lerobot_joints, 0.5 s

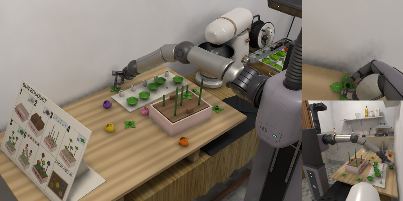R joints -36 99 142 47 -68 -17 95, 210 -796 135, 34 -16 -93, -43 -90 0, 6, tips 13 25 104, 14 50 106, 6 37 57, -8 34 51. Torso joints 700. Base. Camera 1035 470 1167, -51 -62 -59, -78 63 2
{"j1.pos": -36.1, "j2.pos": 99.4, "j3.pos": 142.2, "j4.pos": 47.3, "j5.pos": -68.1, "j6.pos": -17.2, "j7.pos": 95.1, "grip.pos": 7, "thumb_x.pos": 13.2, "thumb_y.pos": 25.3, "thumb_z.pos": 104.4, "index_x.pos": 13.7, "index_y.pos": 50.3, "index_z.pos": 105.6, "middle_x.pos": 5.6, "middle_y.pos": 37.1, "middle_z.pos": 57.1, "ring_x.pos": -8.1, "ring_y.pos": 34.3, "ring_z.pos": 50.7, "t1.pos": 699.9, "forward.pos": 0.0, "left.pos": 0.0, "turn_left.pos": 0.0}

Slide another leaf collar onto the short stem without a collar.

{"j1.pos": -19.0, "j2.pos": 106.3, "j3.pos": 122.0, "j4.pos": 56.1, "j5.pos": -56.7, "j6.pos": -11.6, "j7.pos": 82.8, "grip.pos": 0, "thumb_x.pos": 13.1, "thumb_y.pos": 32.3, "thumb_z.pos": 102.9, "index_x.pos": 14.3, "index_y.pos": 44.1, "index_z.pos": 103.2, "middle_x.pos": 5.6, "middle_y.pos": 37.1, "middle_z.pos": 54.3, "ring_x.pos": -8.1, "ring_y.pos": 35.3, "ring_z.pos": 48.4, "t1.pos": 699.9, "forward.pos": 0.1, "left.pos": -0.2, "turn_left.pos": 0.0}
